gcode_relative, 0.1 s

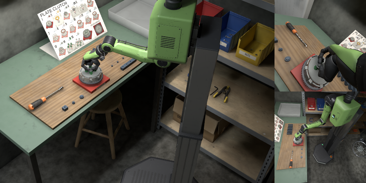R 473 -203 966, 0 0 -100, 99 -14 0, 0, tips 12 37 107, 25 54 108, 6 43 70, -10 41 62. Base. Camera -66 1304 2317, 13 -71 -69, -98 -21 4

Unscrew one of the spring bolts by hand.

M100 (thumb) -1.6 -1.3 0.0
M100 (index) 1.3 1.8 0.4
